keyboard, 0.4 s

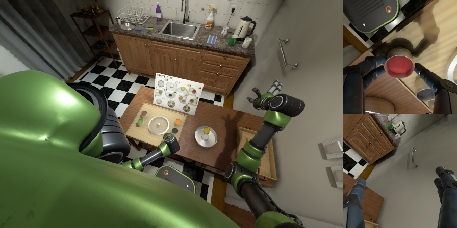R 505 478 435, 49 29 82, 51 -86 -1, 126, tips 0 -75 146, 12 74 147, -12 74 147. L -3 886 267, 12 99 7, -50 0 87, 49, tips 0 33 145, 12 -32 146, -12 -33 147. Base. Camera 1729, 0 86 52, 100 0 0

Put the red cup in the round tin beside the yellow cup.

L> r28 x15 thumb 0 -1 -1
